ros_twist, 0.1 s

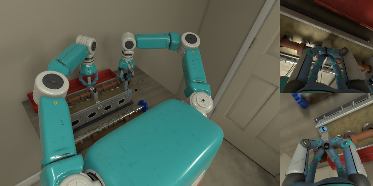R 465 -224 166, 0 0 -100, 94 34 0, 21, tips 0 -17 123, 17 0 123, 0 17 123, -17 0 123. L 525 -37 166, 1 0 -100, 90 -43 1, 9, tips 0 11 123, 11 0 123, 0 -11 123, -11 0 122. Base. Camera -132 300 732, 52 -57 -64, -66 -74 12

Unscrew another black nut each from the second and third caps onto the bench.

right_twist: {linear: {x: 0.002, y: -0.002, z: -0.009}, angular: {x: 0.08, y: 0.04, z: -2.07}}
right_gripper: {position: 0.021}
right_thumb: {thumb_x: 0.000, thumb_y: 0.000, thumb_z: 0.000}
right_index: {index_x: 0.000, index_y: 0.000, index_z: 0.000}
right_middle: {middle_x: 0.000, middle_y: 0.000, middle_z: 0.000}
right_ring: {ring_x: 0.000, ring_y: 0.000, ring_z: 0.000}
left_twist: {linear: {x: -0.002, y: 0.001, z: -0.008}, angular: {x: 0.01, y: -0.05, z: 2.15}}
left_gripper: {position: 0.000}
left_thumb: {thumb_x: 0.000, thumb_y: 0.000, thumb_z: 0.000}
left_index: {index_x: 0.000, index_y: 0.000, index_z: 0.000}
left_middle: {middle_x: 0.000, middle_y: 0.000, middle_z: 0.000}
left_ring: {ring_x: 0.000, ring_y: 0.000, ring_z: 0.000}
cmd_vel: {linear: {x: 0.000, y: 0.000}, angular: {z: 0.00}}
